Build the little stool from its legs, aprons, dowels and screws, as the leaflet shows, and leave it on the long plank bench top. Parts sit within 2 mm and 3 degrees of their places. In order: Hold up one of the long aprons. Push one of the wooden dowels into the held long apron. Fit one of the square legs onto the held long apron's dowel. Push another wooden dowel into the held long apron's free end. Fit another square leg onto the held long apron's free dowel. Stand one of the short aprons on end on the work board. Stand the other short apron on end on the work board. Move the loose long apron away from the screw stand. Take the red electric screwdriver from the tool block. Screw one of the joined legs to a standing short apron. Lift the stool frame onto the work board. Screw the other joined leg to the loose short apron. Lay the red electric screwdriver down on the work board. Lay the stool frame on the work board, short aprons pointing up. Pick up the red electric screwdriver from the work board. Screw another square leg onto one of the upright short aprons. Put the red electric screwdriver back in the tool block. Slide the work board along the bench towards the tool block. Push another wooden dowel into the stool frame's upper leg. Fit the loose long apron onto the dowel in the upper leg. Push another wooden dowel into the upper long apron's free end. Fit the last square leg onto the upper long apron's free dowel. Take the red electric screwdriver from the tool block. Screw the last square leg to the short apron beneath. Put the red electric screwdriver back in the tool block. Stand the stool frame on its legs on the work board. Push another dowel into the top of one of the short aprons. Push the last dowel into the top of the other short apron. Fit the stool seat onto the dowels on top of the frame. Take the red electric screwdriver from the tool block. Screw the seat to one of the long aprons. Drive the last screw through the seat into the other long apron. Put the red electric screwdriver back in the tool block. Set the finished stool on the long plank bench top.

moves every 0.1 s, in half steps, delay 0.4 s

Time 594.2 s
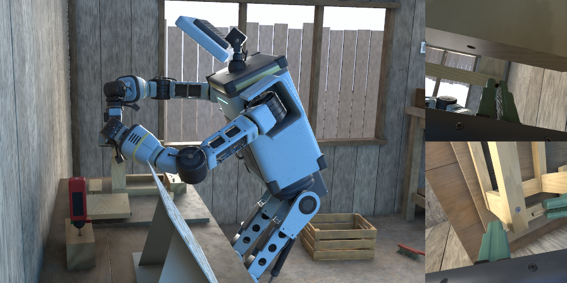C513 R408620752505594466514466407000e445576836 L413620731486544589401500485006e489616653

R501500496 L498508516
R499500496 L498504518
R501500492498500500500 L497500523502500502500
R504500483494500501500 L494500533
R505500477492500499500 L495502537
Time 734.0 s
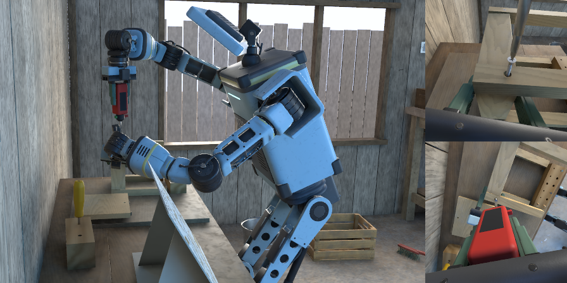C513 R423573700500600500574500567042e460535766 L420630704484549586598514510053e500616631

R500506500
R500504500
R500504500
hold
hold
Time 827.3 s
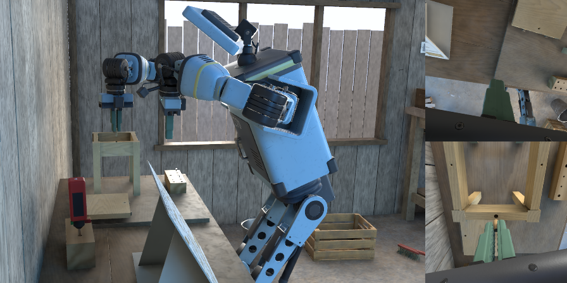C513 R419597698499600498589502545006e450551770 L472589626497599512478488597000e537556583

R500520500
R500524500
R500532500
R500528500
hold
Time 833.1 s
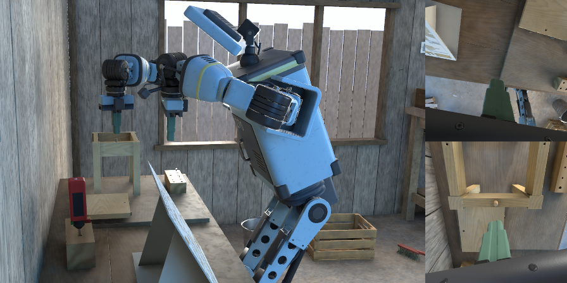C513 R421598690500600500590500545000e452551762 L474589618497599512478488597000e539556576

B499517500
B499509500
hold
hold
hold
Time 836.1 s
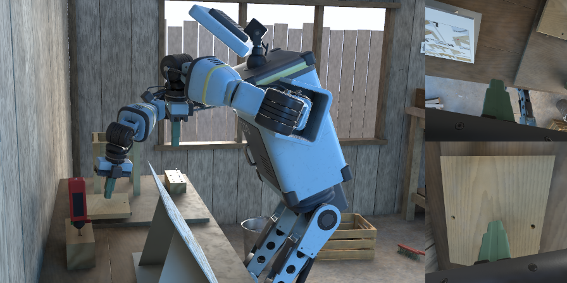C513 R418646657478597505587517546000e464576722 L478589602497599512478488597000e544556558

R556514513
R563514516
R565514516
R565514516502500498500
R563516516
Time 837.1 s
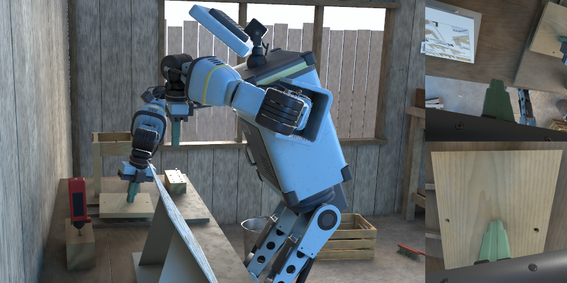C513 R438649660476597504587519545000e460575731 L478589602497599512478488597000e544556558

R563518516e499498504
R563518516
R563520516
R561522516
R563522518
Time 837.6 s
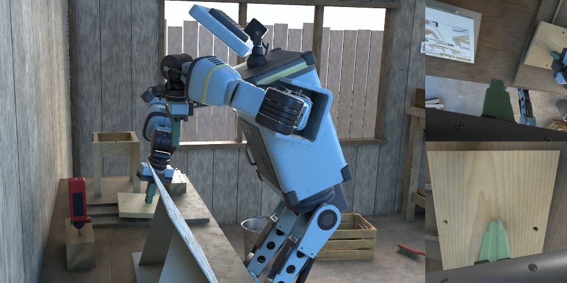C513 R452651664476597504587519545000e458574734 L478589602497599512478488597000e544556558

R561514516
R559512516
R554508513
R534488510
R513462504
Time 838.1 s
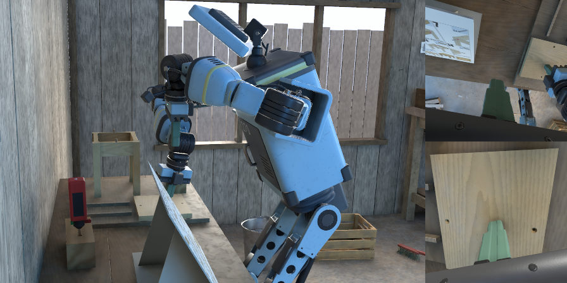C513 R467653667476597504587519545000e458574734 L478589602497599512478488597000e544556558

R498444500500500500500
R496446501
R498466500
hold
hold
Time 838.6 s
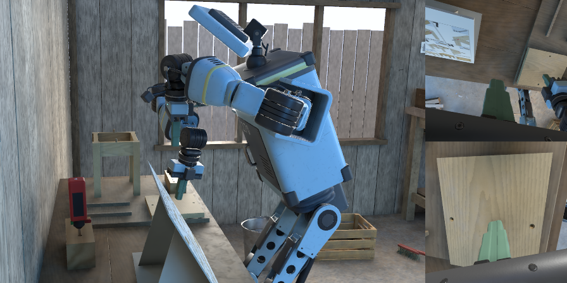C513 R476647669477597505587518546000e458573734 L478589602497599512478488597000e544556558

hold
R483478520500488498500 L479504539
R465452543501478496500 L456510578
R452434561501470494500 L439512603
R446428568501464494500 L436512609e403482547
R444422568501462494500 L438512609e403480557
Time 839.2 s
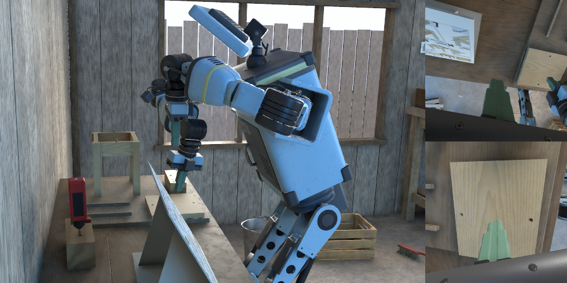C513 R475641669477597505587518547000e457567737 L478589603497599512477488597000e541556559

R446422568501462492500 L438512609e406486565
R447424570503462492500 L438514609e405494575
R443422570503462494500 L436512611e412492582
R443426572503462494500 L436516609e419496587
R443428574501462494500 L438512607500498502500e428496592
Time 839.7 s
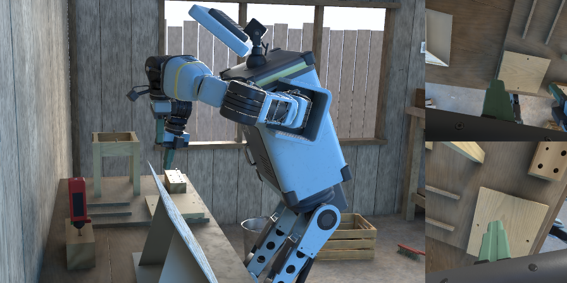C513 R463624684481598499572514568000e454557758 L463591628497599512478488597000e520552569

R440442579501460492500 L438512609e435496599
R434454583501460494500 L436512609
R429472588499460494500 L436514609
R428488592497460494500 L438514607
R428498592497460496500 L441510601
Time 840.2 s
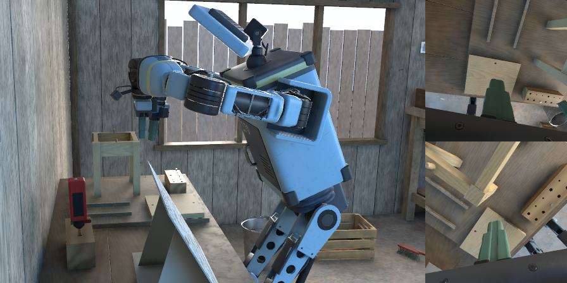C513 R447602705489599495541509591000e460549787 L445596660498599512477488597000e493550597

R428504592497460496500 L447508590
R429508590497462496500e516512532 L469506553
R431508588497464496500 L488502516e497492525
R439504575498468498500 Le500492500
R453502559498474498500 L499498496500500502500
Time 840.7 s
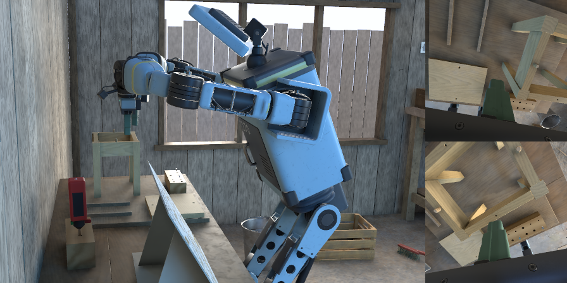C513 R429597727496599490509510599000e465553801 L430599686498599512477488597000e484552623

R474504534500484500500 L500502498
hold
hold
hold
hold
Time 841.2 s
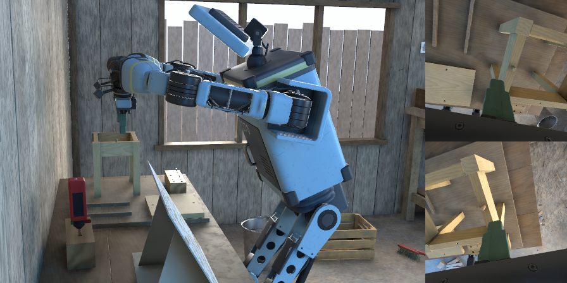C513 R413598749503599487479513597000e468556807 L426599693497599512477488597000e482552632

R523498479 L527524474
R550496453 L556550448
R573492430 L575566429
R588492418 L581568427e528526391
R594502417 L581570427e535526397
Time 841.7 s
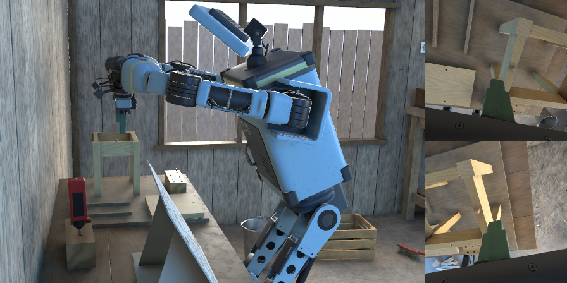C513 R412598750502599488477513596000e468556807 L426599693497599512477488597000e482552632

R592516419 L581570427500500498500e540530404
R587542424 L581572427e545534411
R581564427 L581570427e551530417
R570586436 L581572427
R563598445e477536461 L581572427
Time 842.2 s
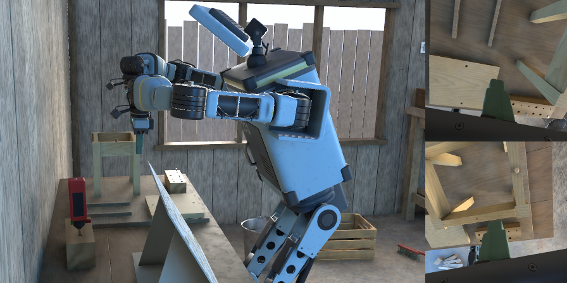C513 R431597732502599488477512596000e467555805 L445615676496599512477488597000e488559604

R560602448e478538458 L581570427
R560602448 L579568429
R558600448 L574562434
R558600450 L565556443
R551586455 L538532467
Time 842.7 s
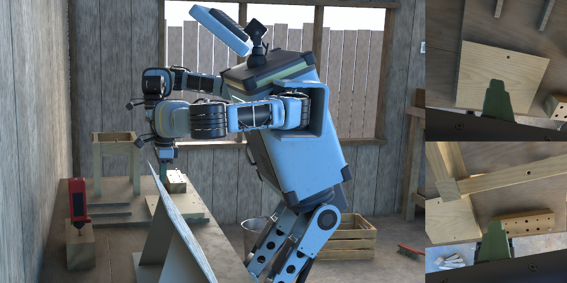C513 R453619713503599488477512597000e461563794 L469636655497599511477488597000e507570578

R540570464 L513512488
R522540481
R507514495
hold
hold
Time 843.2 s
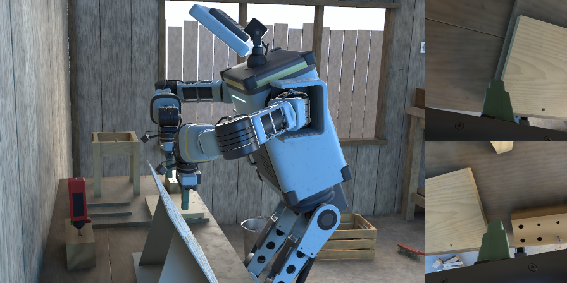C513 R468644699503599489477512597000e457577780 L484649641497599511477488597000e520575568

R483520494 L485518496
R470540490e498514488 L471538496502500500500
R476550489 L473546497e485520512
R487542492 L486540500e487514510
R496524497 L496524503
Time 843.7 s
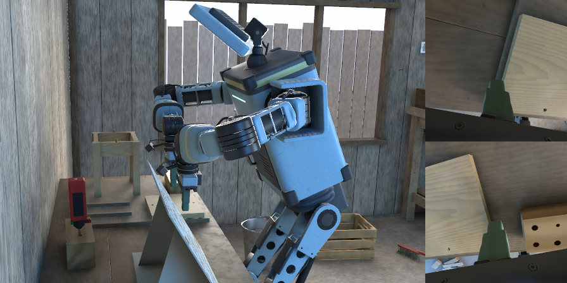C513 R469648698503599488477512596000e456578779 L484650641497599511477488597000e520575568

R500508500
L500506502
hold
hold
R500502500 L500502502
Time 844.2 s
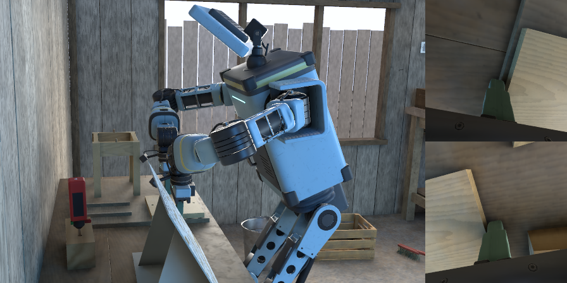C513 R465657696502599488477512596000e456582776 L479658640497599512477488597000e517579570

R502498500 L500498502
R501498496498500498500 L499496506502498500500
R503498490 L498498512
R504498487496502501500 L496498515504500501500
R504498485496500501500 L496500515
R506498481494500499500 L494498519506500501500
R507496475 L493496523
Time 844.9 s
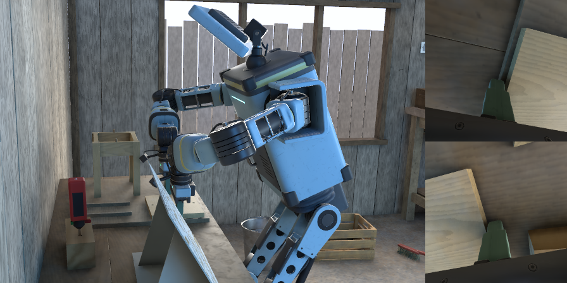C513 R465657695503599488477512596000e456582776 L479658641497599512476487596000e517579570

R507480475492498497500 L493480523506502503500
R507458475 L495458523
R507430477 L495432523
R509412479 L497414525e501458494
R507396477 L495396523e503448494
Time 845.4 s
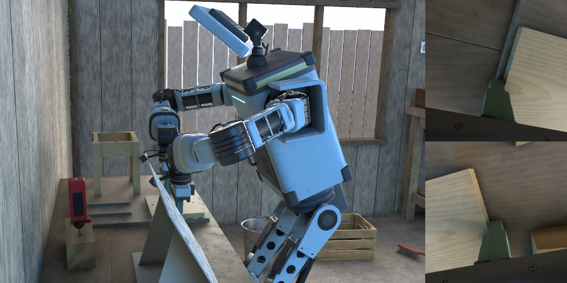C513 R465656695503599488478512597000e456582775 L479658642498599512475488596000e516579571

R507388477 L497388523e505448495
R505382477 L497384523e506448497
R506382481492498499500 L495384525
R496384488 L486384532
R484390498e509448519 L473390542
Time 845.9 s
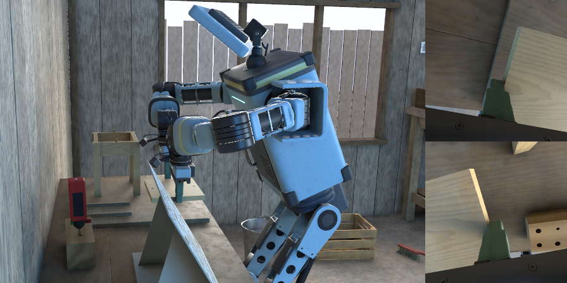C513 R465636694503599488478512597000e455570777 L479637642497599511476488596000e518567569

R464408517490500497500e513460539 L453406559
R448428533e516476548 L435426575
R433454545e517496552 L421454589
R426472550e519502554 L414472594
R425488554 L412488598510502503500
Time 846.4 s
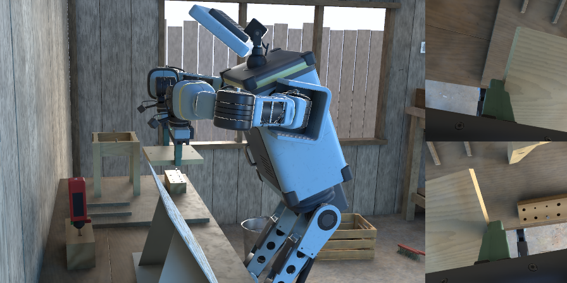C513 R461607697502599489477511597000e457555782 L475608645497599512476488596000e514554573

R423492555 L410492599
R423498555 L412496600
R423496555494498499500 L412496600511502505500e446504598
R423496555 L412496600e453500605
R424496552 L412494600
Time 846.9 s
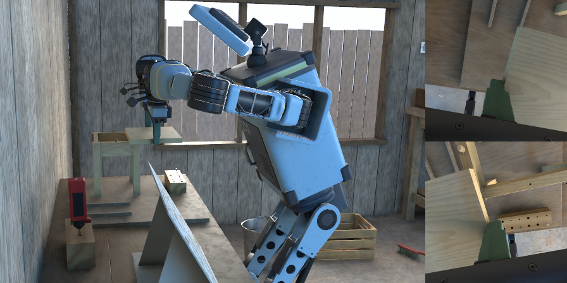C513 R443598713503599488478512597000e461555794 L457600661498599512476488596000e499550589

R426496550492500499500 L416492598
R431498545 L422498595
R448506531 L440506579
R467516512 L460516562
R487514494 L479514543
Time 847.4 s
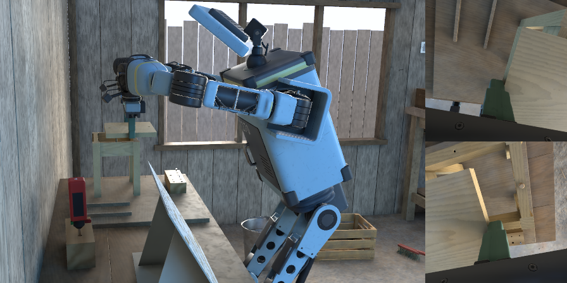C513 R421598734503599489478511597000e464557801 L434600681499599512476488596000e486550616

hold
R505498475
hold
L501498526
R507504477 L501504526
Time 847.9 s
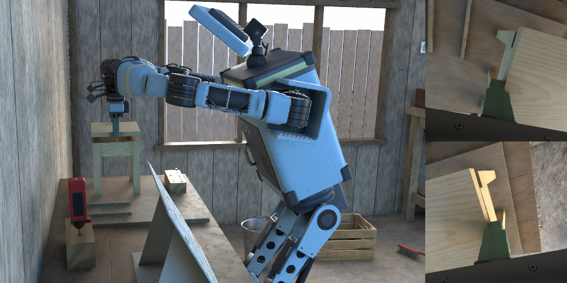C513 R407601746502599489479512597000e464559802 L420603693498599513476487596000e482554638

R507512477492494497500 L506512527510500503500
R507518477e495504495 L506518527
R507516475 L503518526
R507508475492496499500 L501510524
hold
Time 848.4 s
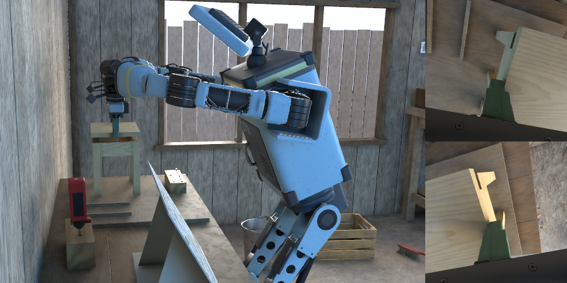C513 R407602746502599489479512597000e464560802 L420604693498599513476487596000e482555637

hold
R507518475 L501514524506502501500
R507528475 L501526524
R507536477 L501534524
R507544477496496497500 L501540524
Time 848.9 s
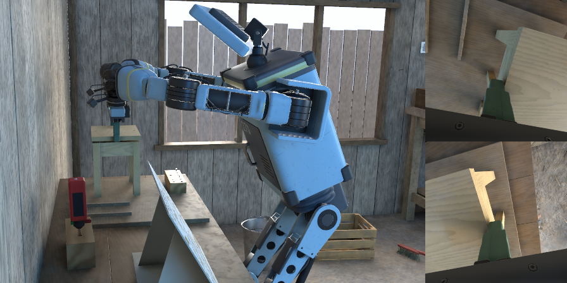C513 R407604747502599488478512597000e465560802 L421607694497599514475486596000e482556636

R507552477 L499548522
R507560475 L499550524e497520504
R505542477 L499534522502502500500
R505530479498498498500 L499528520
hold
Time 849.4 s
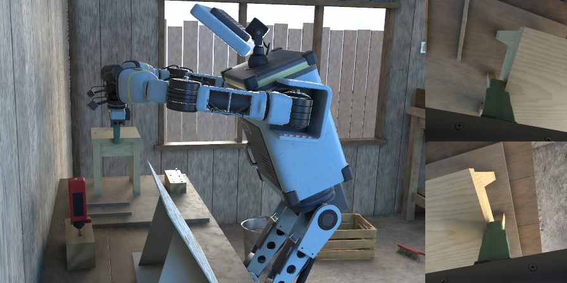C513 R407607747501599488478512597000e465562802 L421611694496599514475485596000e481559635

hold
R503510477 L499508520
R503490477 L499488520
R503470479 L498468518
R505454479 L500452518
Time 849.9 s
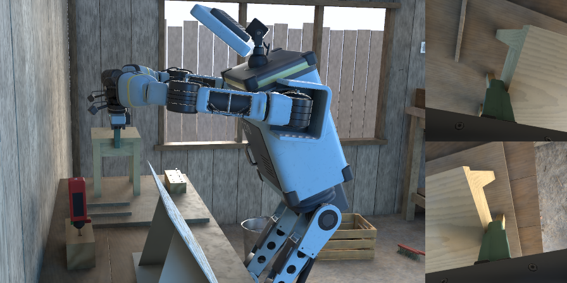C513 R408610746502599488478512597000e465563803 L421613694497599515475485596000e481559636

R510462481 L505462520
R508482481
L500496518
R503496479 L498498518
hold
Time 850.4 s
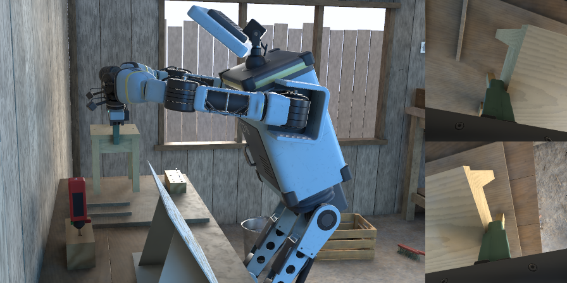C513 R407606746503599488478512597000e464561802 L421608694497599514475486596000e481557636

hold
R524496454 L519496491504502501500
R543496426 L535498463
R552496408e489490477 L545498444e514490405
R556494406 L549496441e520486409
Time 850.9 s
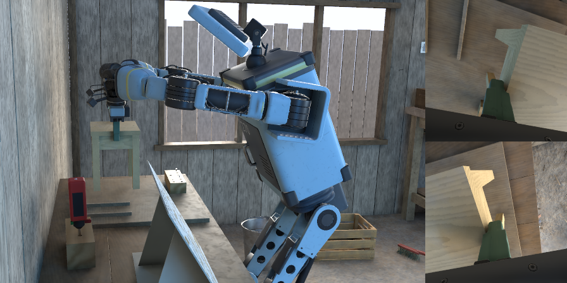C513 R407604746503599488478512597000e464561802 L421606694497599514475486596000e482556636

R556494408496498499500 L551496443504502501500
R556496408 L551496445
R556496408496498499500 L549496443
R556494408 L547494441504502499500
R558494408 L549494441
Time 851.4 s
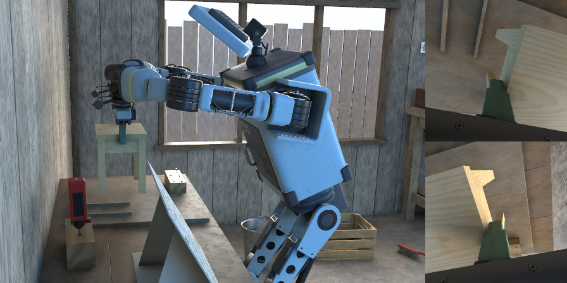C513 R417604731503599488478512597000e462559797 L430606679497599514476486596000e486554612

R559496411 L551496445e543498432
R564496417496500501500 L556496450504502501500e546498435
R571496426 L561496458e548498439
R577496439 L567498473e545500448
R579494455e498488482 L569496487
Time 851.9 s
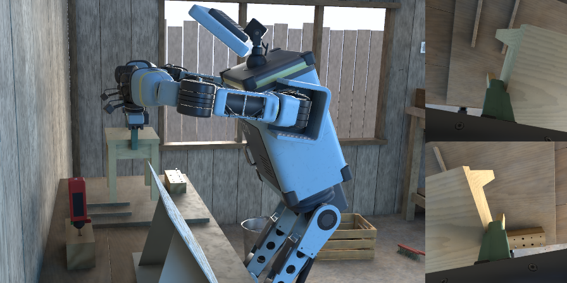C513 R429604713503599489478512597000e459559789 L442606661497599514476486596000e494555595

R579494469 L571496501
R578496478 L570498509
R564512481494498499500 L556512513
R544518482 L536518513
R526524482 L518524516
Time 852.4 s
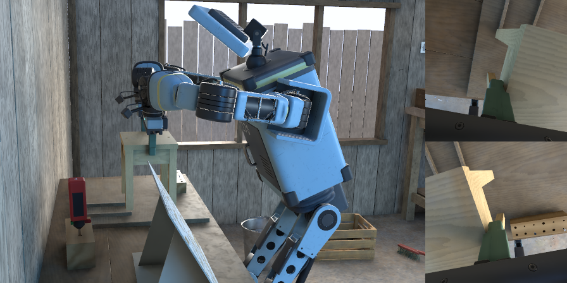C513 R447604699502599489479511597000e457556781 L460607647497599514477485596000e510554577

R514524484 L506524515
R508522485 L500522516
R508518483 L498520514
R508518483 L498522514
hold
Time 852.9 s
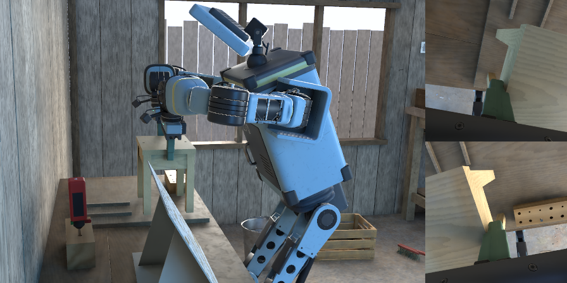C513 R458609698502599489479511597000e457558782 L471611647497599514477486596000e514556573

hold
R502506498 L501510504
R497490510500500500500 L503500494500500500500
R494460519 L504488485
R494432519500504500500e510456515 L506474481
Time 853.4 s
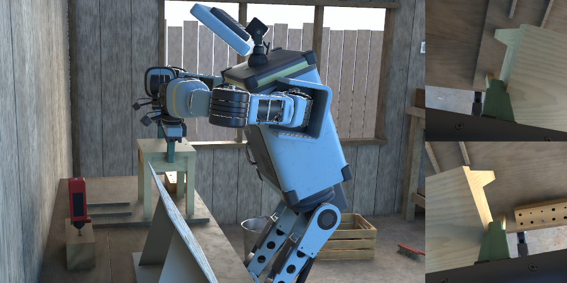C513 R458611698502599488479513597000e457559782 L471612647496599515477484596000e514557573

R492426515502518500500e510454511 L504462485500500500500
R490438513504536497540e509460505 L503456492
R485458512503552496540 L499454496e506472501
R483480512505562493540 L502460498
R486488514505564493540 L502462498
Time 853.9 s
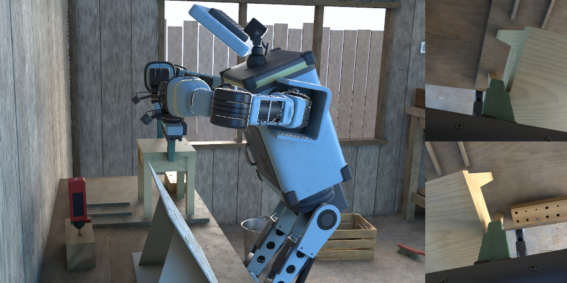C513 R457603701502599487480513597000e458555785 L472609645496599515477484596000e516556571

R485490512505564495535 L505468495
R483488512503564496500 L507464493
R485490512503564496500 L509458491
R484488514506564497500 L516438486
R483488512506564497500 L522420483
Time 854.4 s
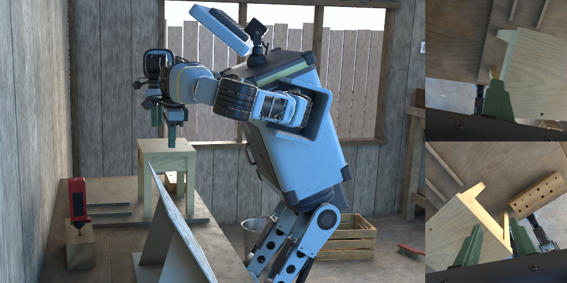C513 R454593705501600490528509596049e460548786 L473598643496599515477484596000e518551571

R485488512504564497500e506480503 L522422483e514482498
R485488512504564497500e508478503 L518438485e518470500
R486488514504564497500 L511464490
R485488512504564499500
R483492512504564499500
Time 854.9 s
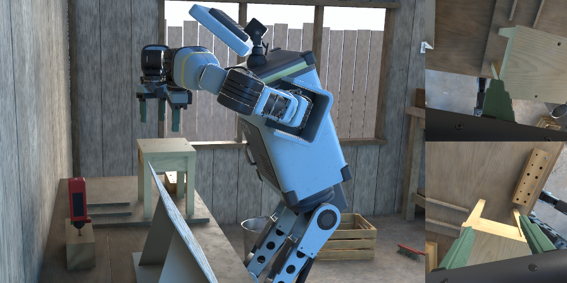C513 R450589708500600494577504564070e461544787 L476583640496599515477484596000e522546570

R483488510504562499500
R487490510504552499500
R491492507504540499500e506484499
R497496504502522500500
hold
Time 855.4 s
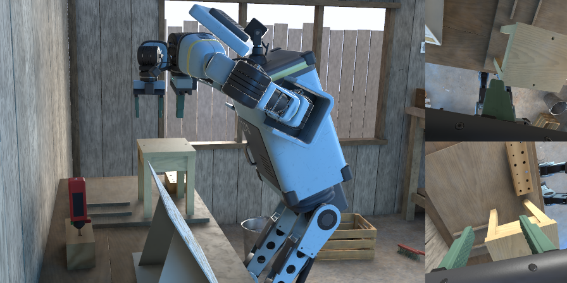C513 R446586711499600497600501509070e463540788 L479575638497599515477484596000e524542569

R500500500
hold
hold
B500501500
B499504500
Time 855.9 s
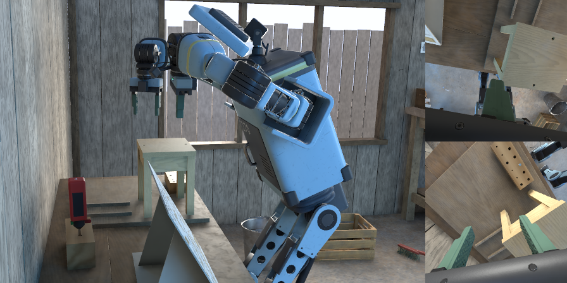C513 R444584713500600499598500479070e464537788 L479575638497599515477484596000e524542569

B499508500
B499512500
B498515500
B497518500
B497521500
B497524500
B497527500
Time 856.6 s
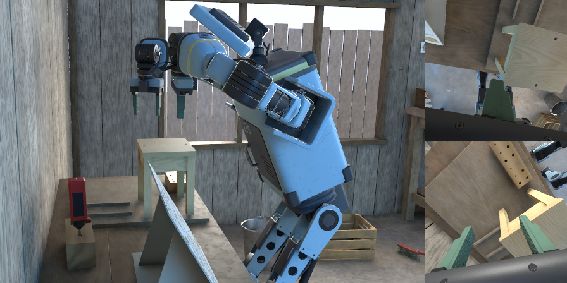C513 R445584710500600499598500479070e465537785 L480575635497599515477484596000e525542567

B496529500
B496531500
B496533500
B495535500
B495536500
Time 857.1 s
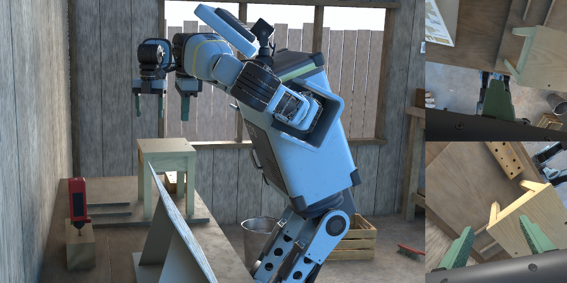C513 R449584699500600499598500479070e469537774 L484575624497599515477484596000e529542555

B495538500
B495539500
B495539500
B495539499
B495540499
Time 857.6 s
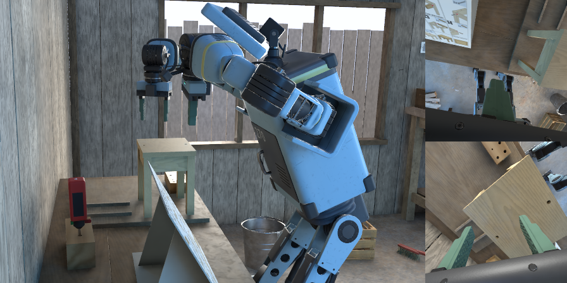C513 R455584682500600499598500479070e475537757 L490575607497599515477484596000e536542538

B494540500
B494539500
B495538500
B495537500
B495535500
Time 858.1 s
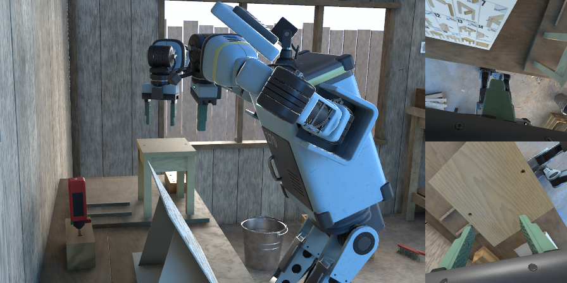C513 R462584662500600499598500479070e483537737 L497575587497599515477484596000e543542518

B496534500
B496532500
B496530500
B496528500
B497525500
